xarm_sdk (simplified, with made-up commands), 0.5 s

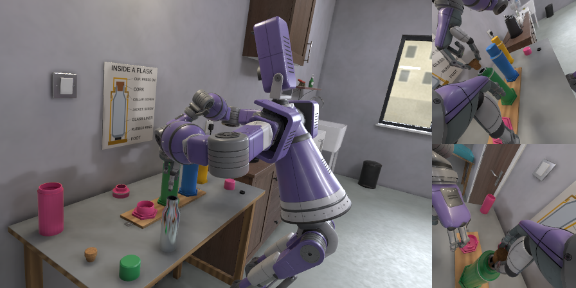R 436 181 264, 0 0 -100, 71 71 0, 26, tips 16 26 124, 24 67 125, 6 66 125, -10 43 56. L 335 299 172, 0 0 -100, -54 84 0, 85, tips 15 3 124, 24 -97 126, 6 -97 126, -10 -40 66. Base. Camera -246 1052 571, 47 -85 -24, -85 -51 13
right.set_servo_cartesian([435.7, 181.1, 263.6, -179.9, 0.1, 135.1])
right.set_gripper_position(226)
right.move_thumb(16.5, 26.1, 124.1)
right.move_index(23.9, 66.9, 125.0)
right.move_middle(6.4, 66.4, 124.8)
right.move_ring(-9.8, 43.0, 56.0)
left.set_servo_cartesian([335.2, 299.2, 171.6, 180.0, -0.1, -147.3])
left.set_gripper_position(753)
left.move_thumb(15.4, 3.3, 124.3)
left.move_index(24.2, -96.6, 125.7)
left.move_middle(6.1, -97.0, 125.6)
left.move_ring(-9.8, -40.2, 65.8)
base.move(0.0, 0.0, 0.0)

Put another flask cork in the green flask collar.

right.set_servo_cartesian([435.9, 181.1, 257.5, -179.7, 0.0, 134.9])
right.set_gripper_position(91)
right.move_thumb(18.0, 51.2, 116.1)
right.move_index(21.9, 53.9, 121.5)
right.move_middle(5.4, 54.4, 120.3)
right.move_ring(-9.8, 43.1, 56.0)
left.set_servo_cartesian([335.3, 298.9, 171.7, 180.0, -0.1, -147.3])
left.move_thumb(15.6, 3.9, 124.3)
left.move_index(24.2, -97.2, 125.6)
left.move_middle(6.3, -97.4, 125.5)
left.move_ring(-9.9, -40.2, 65.9)
